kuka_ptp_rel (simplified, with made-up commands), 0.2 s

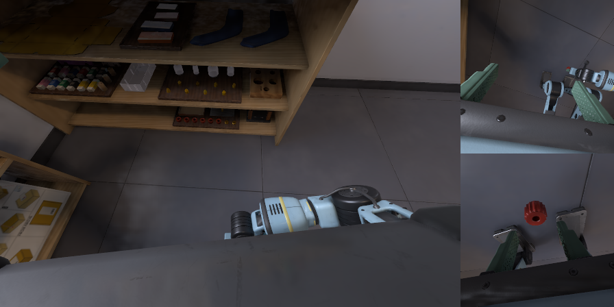R joints 81 18 -104 95 -123 69 91, 231 -34 163, -42 5 -91, -9 -100 -1, 58. L joints 168 56 -86 106 -60 115 -122, 498 295 779, -9 0 -100, 0 -100 0, 110. Torso joints 16. Base. Head -6 63. Camera 308 -6 876, 45 -4 -89, -10 -100 0

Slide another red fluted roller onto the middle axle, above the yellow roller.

R: PTP_REL {A1 -2.15, A2 -1.57, A3 -0.40, A4 -5.35, A5 -0.69, A6 -2.67, A7 -2.39}
